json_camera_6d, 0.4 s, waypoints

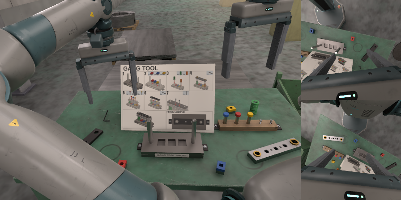R 267 -86 547, 7 84 54, -96 20 -17, 128. L -117 -16 636, 7 84 54, -96 20 -17, 128. Base. Camera 1485, -7 -84 -54
{"right": {"position": [0.267, -0.086, 0.547], "rotation": [0.252, 0.509, -0.823, -0.965, 0.196, -0.174], "gripper": 0.128}, "left": {"position": [-0.117, -0.016, 0.636], "rotation": [0.252, 0.508, -0.823, -0.965, 0.198, -0.174], "gripper": 0.128}, "base": [0.000, 0.000, 0.000]}

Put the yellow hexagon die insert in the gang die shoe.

{"right": {"position": [0.277, -0.079, 0.580], "rotation": [0.244, 0.517, -0.820, -0.967, 0.193, -0.166], "gripper": 0.120}, "left": {"position": [-0.116, 0.018, 0.652], "rotation": [0.424, 0.471, -0.773, -0.903, 0.280, -0.325], "gripper": 0.111}, "base": [0.000, 0.000, 0.000]}
